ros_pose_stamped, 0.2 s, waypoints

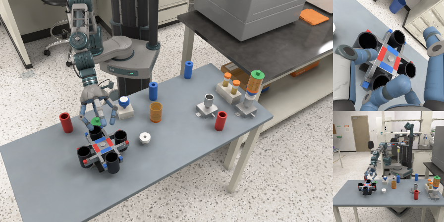R 686 136 161, 63 43 -65, 58 -82 1, 62, tips 0 -41 157, 93 0 158, 0 41 157, 24 0 99. Base. Camera 1386 514 1055, -68 -11 -73, -21 98 4
pose: {position: {x: 0.6864, y: 0.1357, z: 0.1609}, orientation: {x: -0.864, y: -0.278, z: -0.403, w: 0.122}}
gripper: {position: 0.0622}
thumb: {thumb_x: 0.0000, thumb_y: -0.0406, thumb_z: 0.1574}
index: {index_x: 0.0932, index_y: 0.0000, index_z: 0.1576}
middle: {middle_x: 0.0000, middle_y: 0.0406, middle_z: 0.1572}
ring: {ring_x: 0.0236, ring_y: 0.0000, ring_z: 0.0985}
base: {forward: 0.0000, left: 0.0000, turn_left: 0.000}

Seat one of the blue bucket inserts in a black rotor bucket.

pose: {position: {x: 0.6341, y: 0.1534, z: 0.1627}, orientation: {x: -0.845, y: -0.334, z: -0.390, w: 0.147}}
gripper: {position: 0.0619}
thumb: {thumb_x: 0.0000, thumb_y: -0.0406, thumb_z: 0.1584}
index: {index_x: 0.0931, index_y: 0.0000, index_z: 0.1576}
middle: {middle_x: 0.0000, middle_y: 0.0407, middle_z: 0.1572}
ring: {ring_x: 0.0235, ring_y: 0.0000, ring_z: 0.0989}
base: {forward: 0.0006, left: 0.0000, turn_left: -0.001}
